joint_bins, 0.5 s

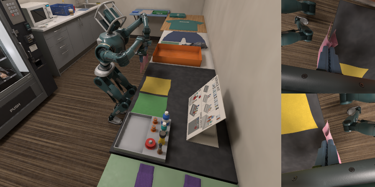R joints 105 40 -85 121 -71 90 -7, 349 -96 178, -1 12 -99, -100 1 1, 2. L joints 129 39 -112 122 -60 73 -16, 348 109 176, 0 -11 -99, 100 0 0, 2. Torso joints 302. Base. Camera 675 -1360 863, -20 74 -64, 97 25 -2

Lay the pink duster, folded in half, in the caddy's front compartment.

128 128 128 128 128 128 128 1 128 128 128 128 128 128 128 4 128 129 86 128
